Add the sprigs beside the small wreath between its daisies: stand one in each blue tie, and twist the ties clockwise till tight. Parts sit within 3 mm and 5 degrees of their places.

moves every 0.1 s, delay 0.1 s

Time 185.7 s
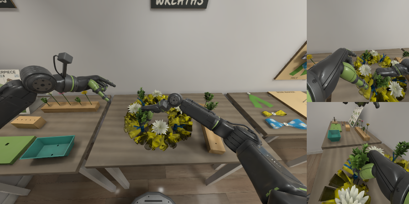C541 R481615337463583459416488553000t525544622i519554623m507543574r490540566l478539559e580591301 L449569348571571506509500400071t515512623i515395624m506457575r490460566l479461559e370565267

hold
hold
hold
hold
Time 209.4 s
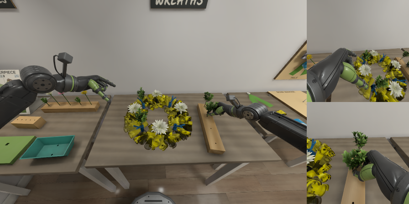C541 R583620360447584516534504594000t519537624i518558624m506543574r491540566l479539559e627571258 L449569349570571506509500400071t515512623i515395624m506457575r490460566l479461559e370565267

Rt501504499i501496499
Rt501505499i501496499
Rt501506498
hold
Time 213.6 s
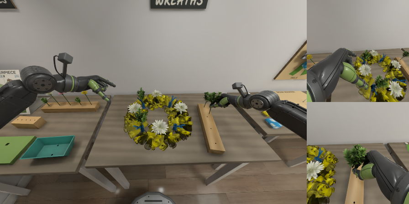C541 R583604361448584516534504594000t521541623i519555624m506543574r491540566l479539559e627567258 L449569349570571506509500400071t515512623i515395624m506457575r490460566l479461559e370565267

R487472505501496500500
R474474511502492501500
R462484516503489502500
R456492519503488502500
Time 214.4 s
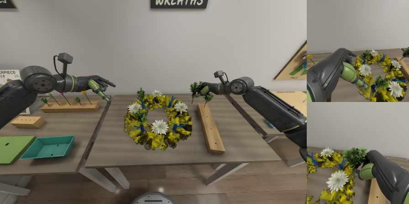C541 R555594373441581506507498600000t521541623i519555624m506543574r491540566l479539559e617573277 L449569348570571506509500400071t515512623i515395624m506457575r490460566l479461559e370565267

R456498519504487502500
R456498519504487502500
R458500518503488502500
R468508515503491502500
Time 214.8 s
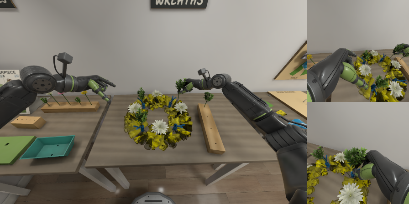C541 R535594382438579498487493599000t521541623i519555624m506543574r491540566l479539559e605576291 L449569348570571506509500400071t515512623i515395624m506457575r490460566l479461559e370565267

R479518509502495501500
R490519504
R498513500
R501506499
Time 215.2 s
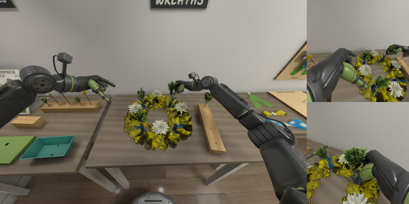C541 R527601385437578495480491598000t521541623i519555624m506543574r491540566l479539559e596580297 L449569348571571506509500400071t515512623i515395624m506457575r490460566l479461559e370565266

R501502499
hold
hold
hold
hold
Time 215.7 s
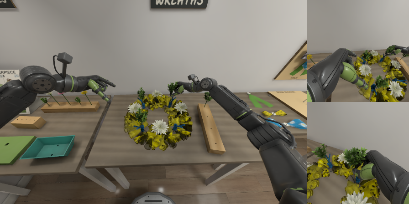C541 R527602385437578495481491598000t521541623i519555624m506543574r491540566l479539559e596581297 L449569348571571506509500400071t515512623i515395624m506457575r490460566l479461559e370565267

hold
R501499498
R502499498
hold
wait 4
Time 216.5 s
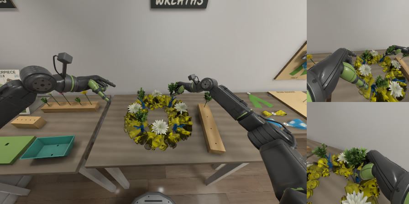C541 R527602385437578495481491598000t521541623i519555624m506543574r491540566l479539559e596581297 L449569348571571506509500400071t515512623i515395624m506457575r490460566l479461559e370565267

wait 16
R501499500500499500500
R501500501499499500500
R501501501499500499500
R501503500
R500504499
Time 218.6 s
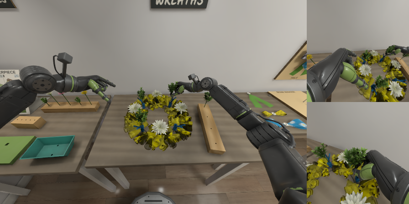C541 R527603386438578494480492598000t521541623i519555624m506543574r491540566l479539559e595580297 L449569348571571506509500400071t515512623i515395624m506457575r490460566l479461559e370565266

R500505499
R501505499
R501505499
R500504499
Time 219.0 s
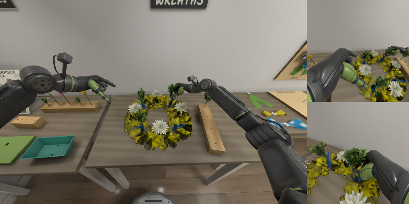C541 R527605386438578494480492598000t521541623i519555624m506543574r491540566l479539559e595581297 L449569348571571506509500400071t515512623i515395624m506457575r490460566l479461559e370565267

R500505499
R501505499
R501505498
R500504498
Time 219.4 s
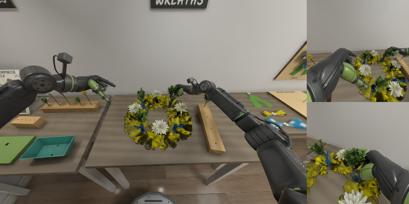C541 R527608386438578494480492598000t521541623i519555624m506543574r491540566l479539559e594583297 L449569348571571506509500400071t515512623i515395624m506457575r490460566l479461559e370565266

R501504499
R501504499
R500504499
R500504499
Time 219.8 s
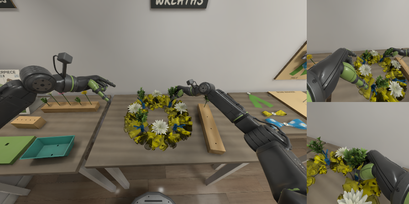C541 R527610386438578494480492598000t521541623i519555624m506543574r491540566l479539559e594584296 L449569348571571506509500400071t515512623i515395624m506457575r490460566l479461559e370565267

R501505499
R501505499
R500504499
R500504499
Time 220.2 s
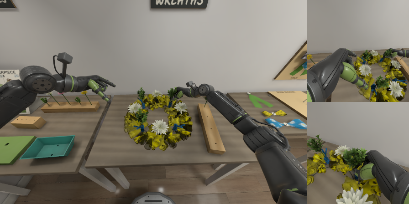C541 R527613386438578494480492598000t521541623i519555624m506543574r491540566l479539559e594585296 L449569348571571506509500400071t515512623i515395624m506457575r490460566l479461559e370565267

R501505499t502504499
R500499499t503504499
R500498499
Rt502503499
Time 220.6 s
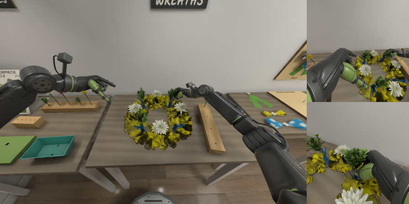C541 R528613386438579494480491598000t523541623i519555623m506543574r490540566l479539559e594585296 L449569348571571506509500400071t515512623i515395624m506457575r490460566l479461559e370565267

Rt500501499
hold
hold
hold
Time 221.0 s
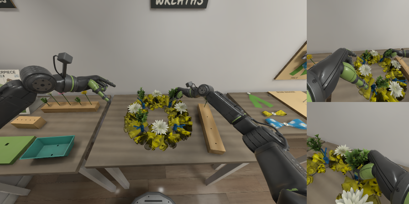C541 R527613386438578494480492598000t524542622i519554623m506543574r491540566l479539559e594585296 L449569348571571506509500400071t515512623i515395624m506457575r490460566l479461559e370565267

hold
hold
hold
hold
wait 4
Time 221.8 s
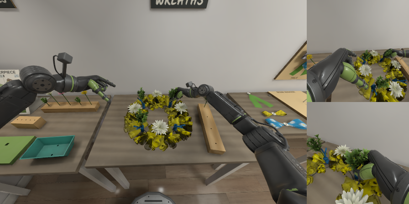C541 R527613386438578494480492598000t524542622i519553623m506543574r491540566l479539559e594585296 L449569348571571506509500400071t515512623i515395624m506457575r490460566l479461559e370565267

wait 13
Ri500497499
hold
hold
Rt499502499
hold
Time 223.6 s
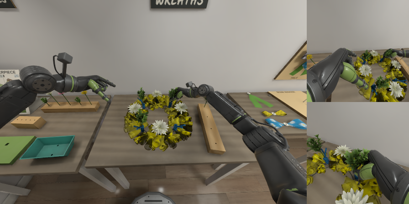C541 R527613386438578494480492598000t524542622i519553623m506543574r491540566l479539559e594585296 L449569348571571506509500400071t515512623i515395624m506457575r490460566l479461559e370565267

hold
hold
hold
hold
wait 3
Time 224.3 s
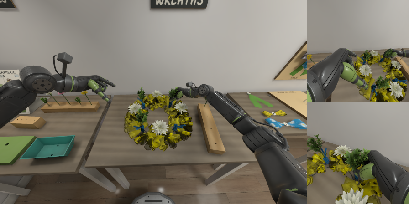C541 R527613386438578494480492598000t524542622i519553623m506543574r491540566l479539559e594585296 L449569348571571506509500400071t515512623i515395624m506457575r490460566l479461559e370565267

hold
hold
hold
hold
hold
Rt500502499
Ri500497499
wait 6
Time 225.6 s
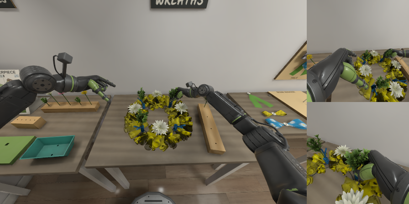C541 R527613386438578494480492598000t524541622i519552623m506543574r491540566l479539559e594585296 L449569348571571506509500400071t515512623i515395624m506457575r490460566l479461559e370565267

hold
hold
hold
Ri500497499
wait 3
Rt501502499
hold
hold
Rt500502499i501497498
hold
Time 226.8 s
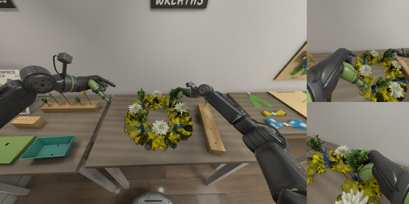C541 R527613386438578494480492598000t525541622i519552623m506543574r491540566l479539559e594585296 L449569348571571506509500400071t515512623i515395624m506457575r490460566l479461559e370565267

Rt499503499
Ri500497499
hold
hold
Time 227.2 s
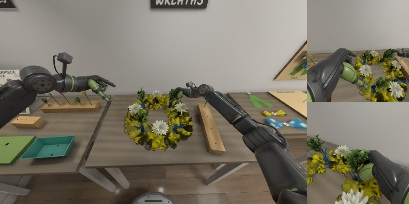C541 R527613386438578494480492598000t525541622i519552622m506543574r491540566l479539559e594585296 L449569348571571506509500400071t515512623i515395624m506457575r490460566l479461559e370565267

hold
Rt490482503i496518503r499500500
Rt490481503i496520503
R501499498t492483502
hold
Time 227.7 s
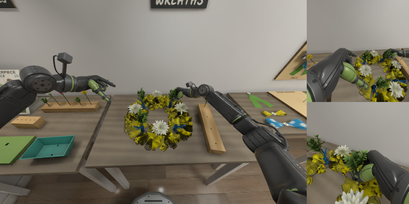C541 R527613386438578494480492598009t518529624i517564625m506543574r490540566l479539559e594585296 L449569348571571506509500400071t515512623i515395624m506457575r490460566l479461559e370565267

hold
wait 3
R501498499
hold
R502498500
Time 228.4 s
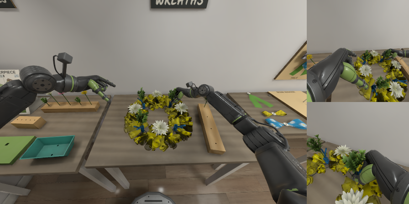C541 R527613386438578494480492598020t515522624i516572625m506543574r490540566l479539559e594585296 L449569348571571506509500400071t515512623i515395624m506457575r490460566l479461559e370565267

R502498500
R503496499
R506494499
R512490500
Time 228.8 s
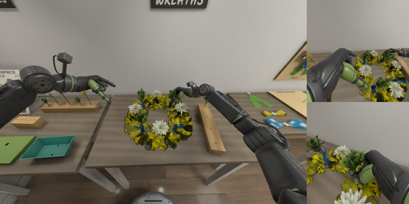C541 R528612386438578494480492598020t515522624i516572625m506543574r490540566l479539559e594585296 L449569348571571506509500400071t515512623i515395624m506457575r490460566l479461559e370565266

R522482500
R528472500500501501500
R527461499500504500500
R522452497499506500500
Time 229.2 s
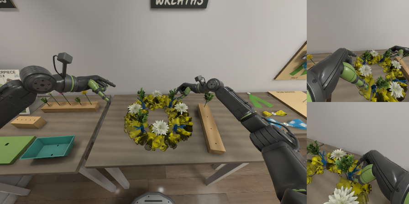C541 R538603387438578495482492598020t515522624i516572625m506543574r490540566l479539559e597582295 L449569348571571506509500400071t515512623i515395624m506457575r490460566l479461559e370565266

R516448496499508500500
R512448495499509500500e511475499
R512448495499509500500e509473500
R517450494499508500500
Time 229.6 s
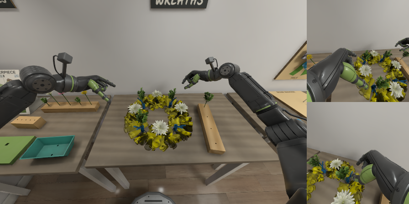C541 R545581386438578502494493600020t515522624i516572625m506543574r490540566l479539559e603572294 L449569348571571506509500400071t515512623i515395624m506457575r490460566l479461559e370565267

R525454492499508500500
R534462490498509500500
R542473488499509500500
R548483487499508500500
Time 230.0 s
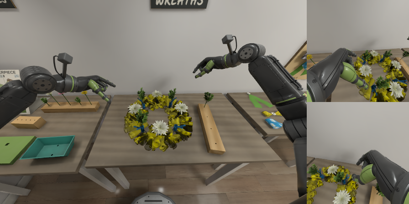C541 R557563383439579508508495600020t515522624i516572625m506543574r490540566l479539559e608562291 L449569348571571506509500400071t515512623i515395624m506457575r490460566l479461559e370565266

R551493486499508500500
R551502486499509500500
R549511487499509500500e518501475
R544519489499508500500e516503475
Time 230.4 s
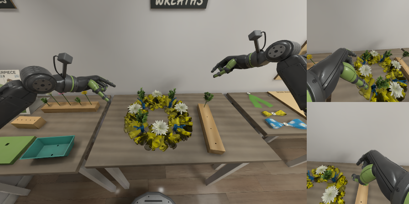C541 R579561378440579516521497598020t515522624i516572625m506543574r490540566l479539559e616561282 L448569348571571506509500400071t515512623i515395624m506457575r490460566l479461559e370565267

R537531490499508500500e515506473
R527541492499509500500
R518547494499509500500
R512550496499509499500
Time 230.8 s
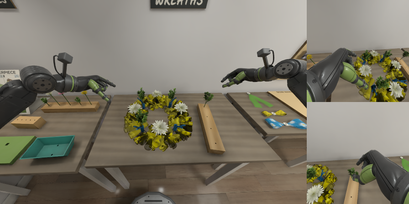C541 R594577375443579522534498594020t515522624i516572625m506543574r490540566l479539559e623563270 L448569348570571506509500400071t515512623i515395624m506457575r490460566l479461559e370565267

R509551496499509499500
R507551497499508500500
R506551497499508500500
R503549499499508500500
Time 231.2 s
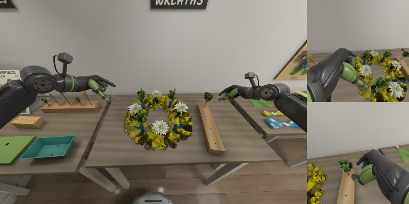C541 R599600374446580528545499589020t515522624i516572625m506543574r490540566l479539559e625568263 L449569349570571506509500400071t515512623i515395624m506457575r490460566l479461559e370565267

R496544503499506500500
R491536506
R490523506500501500500
R492511504
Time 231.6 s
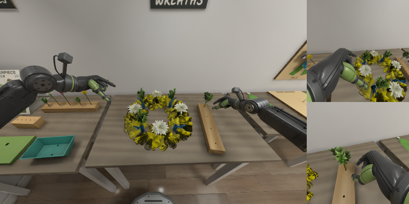C541 R597618376448580530551501586020t515522624i516572625m506543574r490540566l479539559e624574264 L448569349570571506509500400071t515512623i515395624m506457575r490460566l479461559e370565267

R496503501
hold
hold
hold
hold
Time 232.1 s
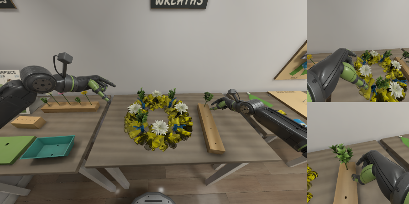C541 R596620376448580531552501586020t515522624i516572625m506543574r490540566l479539559e623576265 L448569348570571506509500400071t515512623i515395624m506457575r490460566l479461559e370565267

hold
hold
R499499499
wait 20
R489498507498500500500t500506500i500495500
R480497514496500501500e489504521
R480498514495500501500e489502521
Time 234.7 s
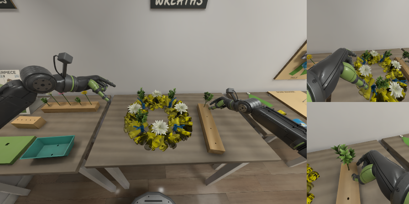C541 R592620379448580529552503586017t515525624i516570626m506543574r490540566l479539559e621577267 L448569349570571506509500400071t515512623i515395624m506457575r490460566l479461559e370565267

R486498509t500501500i500497500
R492498504498500500500t500504499i500495499m500500499r500500499
Rt499502500i499497500m501500500r501500500
Rt500503499i500496499
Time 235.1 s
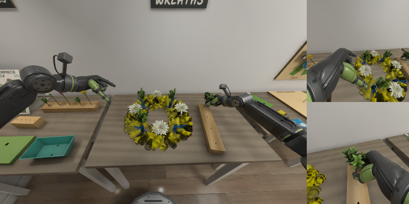C541 R587620382447581525552507585010t515529624i516565625m506543574r490540566l479539559e618577273 L449569348571571506509500400071t515512623i515395624m506457575r490460566l479461559e370565267

Rt500500501i499500500m500500501
Rt500503499i500497499m499500500
Rt500498500i500502500r499500500
Rt500503499i500497499m500500499r499500499
Rt500499501i500501501m500500501r499500500
hold
Rm500500501
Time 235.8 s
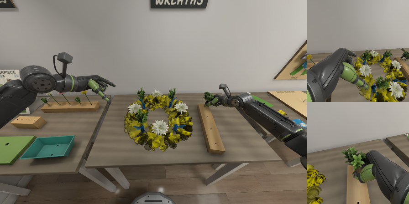C541 R587620382447581525552507585007t515531624i516563625m506543574r490540566l479539559e618577274 L449569348571571506509500400071t515512623i515395624m506457575r490460566l479461559e370565267

Rt500499500
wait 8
Rt503502500i501497499
Rt503504500i501496499
Rt503504500i501496499
Rt503504500i501496499
Rt503505499i501496499
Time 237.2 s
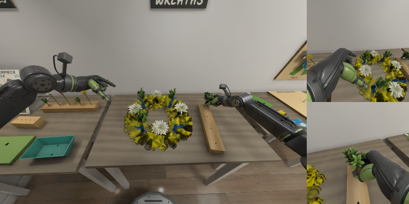C541 R587620382447581525552507585004t518533624i517560625m506543575r490540566l479539559e618577274 L449569348570571506509500400071t515512623i515395624m506457575r490460566l479461559e370565267

Rt502505499i501496499
Rt501505499i501496499
Rt501505499i501496499
Ri501496499
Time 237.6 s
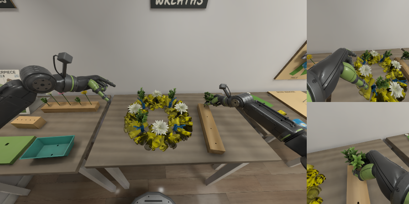C541 R587620382447581525552507585000t520538624i518556624m506543575r490540566l479539559e618577274 L449569348570571506509500400071t515512623i515395624m506457575r490460566l479461559e370565267

Rt501505499
hold
hold
hold
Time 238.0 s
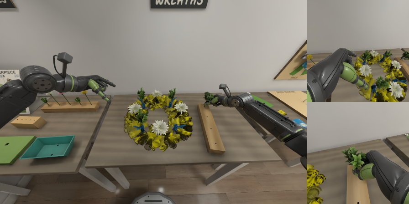C541 R587620382447581525552507585000t521539624i519555624m506543575r490540566l479539559e618577274 L449569348570571506509500400071t515512623i515395624m506457575r490460566l479461559e370565267

hold
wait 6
R499493499
R500486500
R500476501
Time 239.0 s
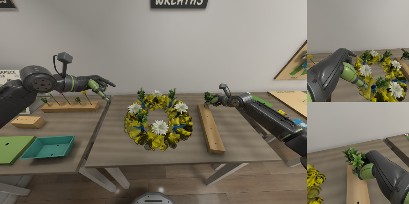C541 R587619382447581525552507585000t521540624i519555624m506543575r490540566l479539559e618577274 L449569348570571506509500400071t515512623i515395624m506457575r490460566l479461559e370565267

R500469500
R500469500
R501476500
R500486500
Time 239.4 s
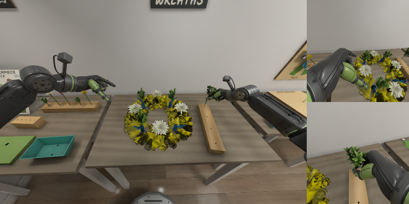C541 R587607383447581525552507585000t521540624i519555624m506543575r490540566l479539559e619574275 L449569348571571506509500400071t515512623i515395624m506457575r490460566l479461559e370565267

hold
R500499499
hold
hold
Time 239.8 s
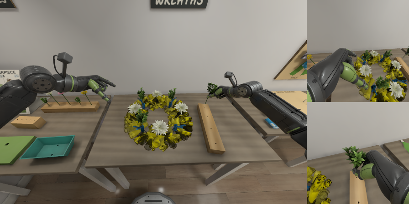C541 R587604383447581525552507585000t521540624i519555624m506543575r490540566l479539559e618573275 L449569348570571506509500400071t515512623i515395624m506457575r490460566l479461559e370565267

hold
hold
hold
hold
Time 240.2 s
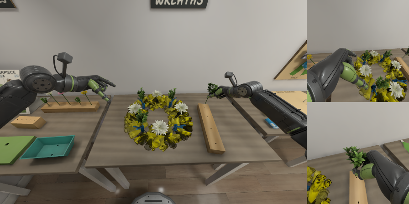C541 R588604383447581525552507585000t521540624i519555624m506543575r490540566l479539559e619573275 L449569348570571506509500400071t515512623i515395624m506457575r490460566l479461559e370565267

hold
hold
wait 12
R497483496
R493467493501499500500
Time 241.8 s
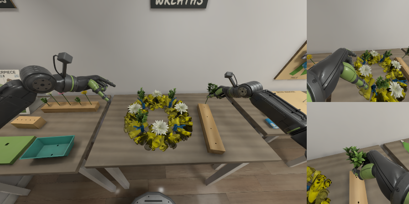C541 R587604383447581525552507585000t521540624i519555624m506543575r490540566l479539559e618573275 L449569348570571506509500400071t515512623i515395624m506457575r490460566l479461559e370565267

R485460488502496499500
R477462482502493499500
R470469477503492499500
R466478473503492499500e506493491
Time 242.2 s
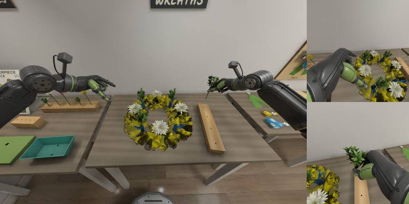C541 R580588377447581524546504589000t521540624i519555624m506543575r490540566l479539559e620569274 L449569348571571506509500400071t515512623i515395624m506457575r490460566l479461559e370565267

R463487471503492499500e506495490
R461493470502492499500e504497493
R460497470502492499500e502499496
R461498470503492499500
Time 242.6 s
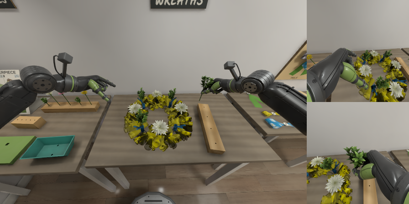C541 R563583365446581521535499594000t521540624i519555624m506543575r490540566l479539559e623566270 L449569348571571506509500400071t515512623i515395624m506457575r490460566l479461559e370565267

R461500469502492499500
R461501469502492499500
R460504470503492499500
R461507470503492499500
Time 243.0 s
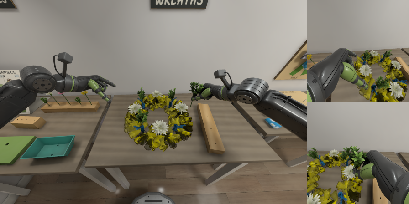C541 R546583351445581518524494597000t521540624i519555624m506543575r490540566l479539559e623567269 L449569349571571506509500400071t515512623i515395624m506457575r490460566l479461559e370565267

R464515473502492499500
R469524476502492499500
R478529482502494499500
R487531489501496500500
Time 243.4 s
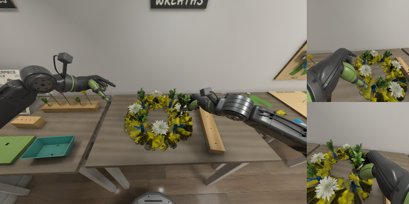C541 R532591340444582515513490599000t521540624i519555624m506543575r490540566l479539559e621572271 L449569349571571506509500400071t515512623i515395624m506457575r490460566l479461559e370565267

R494524495e499508497
R499515498500500500500
R501506499
R500502499
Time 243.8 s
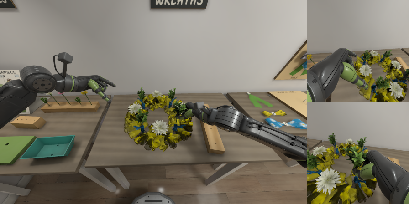C541 R529601338444582514511490599000t521540624i519555624m506543575r490540566l479539559e620576270 L449569349571571506509500400071t515512623i515395624m506457575r490460566l479461559e370565267

hold
hold
R501499499
hold
hold
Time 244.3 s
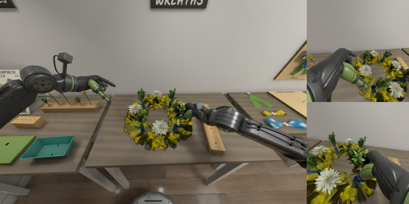C541 R529601338444582514511490599000t521540624i519555624m506543575r490540566l479539559e620576270 L449569349571571506509500400071t515512623i515395624m506457575r490460566l479461559e370565267

hold
hold
R501499499
hold
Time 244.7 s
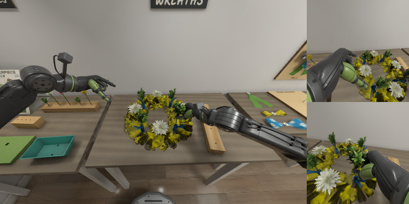C541 R529601338444582514511490599000t521540624i519555624m506543575r490540566l479539559e621576270 L449569349571571506509500400071t515512623i515395624m506457575r490460566l479461559e370565267

hold
hold
hold
hold
